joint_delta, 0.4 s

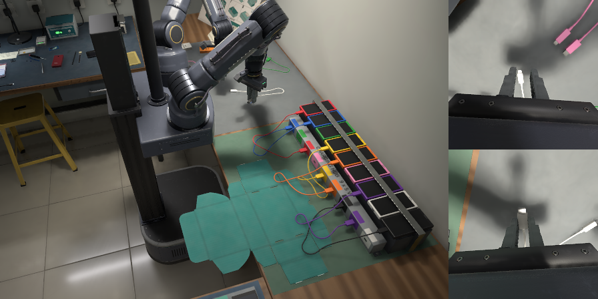R joints -11 52 22 114 -58 43 -131, 363 -16 63, 0 0 -100, -51 86 0, 15. L joints 35 42 50 139 -78 52 -131, 289 165 80, 0 0 -100, 53 85 0, 23. Torso joints 551. Base. Camera -86 -1170 998, 19 68 -71, 96 -28 -2

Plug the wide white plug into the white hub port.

R500499501499502501499485 L488518491484493505524500 B500500500
